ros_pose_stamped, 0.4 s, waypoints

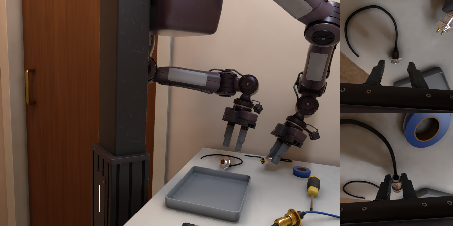R 382 -140 862, -49 14 -86, -29 -96 1, 20. L 277 -52 900, -25 0 -97, 0 -100 0, 46. Base. Camera -448 -784 1177, 53 83 -17, 85 -53 5
right_pose: {position: {x: 0.3815, y: -0.1402, z: 0.8621}, orientation: {x: -0.953, y: 0.144, z: 0.265, w: 0.034}}
right_gripper: {position: 0.0203}
left_pose: {position: {x: 0.2767, y: -0.0516, z: 0.8995}, orientation: {x: -0.992, y: 0.000, z: 0.125, w: 0.002}}
left_gripper: {position: 0.0465}
base: {forward: 0.0000, left: 0.0000, turn_left: 0.000}

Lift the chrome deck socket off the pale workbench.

right_pose: {position: {x: 0.3469, y: -0.1802, z: 0.9756}, orientation: {x: -0.945, y: 0.287, z: 0.153, w: 0.045}}
right_gripper: {position: 0.0000}
left_pose: {position: {x: 0.2765, y: -0.0522, z: 0.8996}, orientation: {x: -0.992, y: 0.000, z: 0.125, w: 0.002}}
